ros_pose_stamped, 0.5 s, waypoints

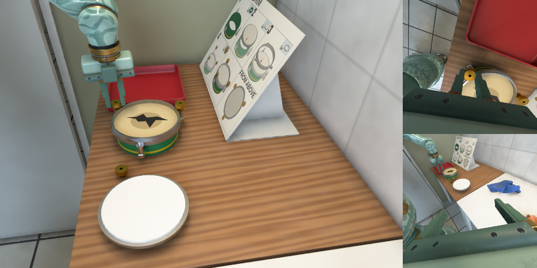R 361 -186 276, 35 81 -47, 94 -34 11, 110. L 343 532 76, 0 1 -100, 96 29 0, 24. Base. Camera 570 -142 504, -1 79 -62, 100 2 0
right_pose: {position: {x: 0.3609, y: -0.1864, z: 0.2760}, orientation: {x: -0.684, y: -0.516, z: -0.446, w: 0.256}}
right_gripper: {position: 0.1100}
left_pose: {position: {x: 0.3432, y: 0.5315, z: 0.0760}, orientation: {x: -0.596, y: -0.803, z: -0.005, w: 0.003}}
left_gripper: {position: 0.0243}
base: {forward: 0.0000, left: 0.0000, turn_left: 0.000}

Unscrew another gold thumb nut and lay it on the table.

right_pose: {position: {x: 0.3607, y: -0.1866, z: 0.2760}, orientation: {x: -0.684, y: -0.516, z: -0.447, w: 0.256}}
left_pose: {position: {x: 0.3433, y: 0.5316, z: 0.0766}, orientation: {x: -0.162, y: -0.987, z: -0.007, w: -0.003}}
left_gripper: {position: 0.0152}
